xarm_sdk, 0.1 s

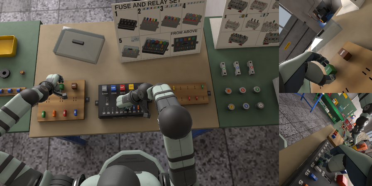R 407 -7 918, -1 -1 -100, -1 100 -1, 0, tips 13 31 105, 21 44 106, 6 44 105, -8 36 47. L 533 303 905, -1 -1 -100, -100 0 1, 34, tips 13 -16 104, 20 -63 105, 5 -63 105, -8 -34 55. Base. Camera 159 -68 1897, 31 -1 -95, -4 -100 -1
right.set_servo_cartesian([407.0, -7.0, 918.0, -179.5, -0.4, -179.4])
right.set_gripper_position(3)
right.move_thumb(13.2, 31.4, 104.8)
right.move_index(20.7, 44.2, 106.0)
right.move_middle(6.5, 44.3, 104.9)
right.move_ring(-8.3, 35.9, 47.1)
left.set_servo_cartesian([533.0, 303.1, 905.3, 179.6, -0.5, -89.8])
left.set_gripper_position(363)
left.move_thumb(12.8, -15.8, 104.3)
left.move_index(19.7, -62.7, 105.2)
left.move_middle(5.5, -63.0, 104.7)
left.move_ring(-8.2, -33.8, 55.1)
base.move(0.0, 0.0, 0.0)

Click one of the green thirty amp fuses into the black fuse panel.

right.set_servo_cartesian([407.1, -7.6, 918.7, -179.2, -0.4, -179.4])
right.set_gripper_position(12)
right.move_thumb(12.9, 30.7, 104.6)
right.move_index(19.7, 45.2, 106.0)
right.move_middle(7.5, 45.3, 105.0)
right.move_ring(-8.3, 35.9, 47.0)
left.set_servo_cartesian([533.1, 302.8, 905.8, 179.6, -0.5, -89.8])
left.set_gripper_position(267)
left.move_thumb(12.8, -20.6, 104.3)
left.move_index(19.7, -57.8, 105.2)
left.move_middle(5.5, -59.1, 104.7)
left.move_ring(-8.2, -33.9, 54.6)
base.move(0.1, -0.1, 0.0)
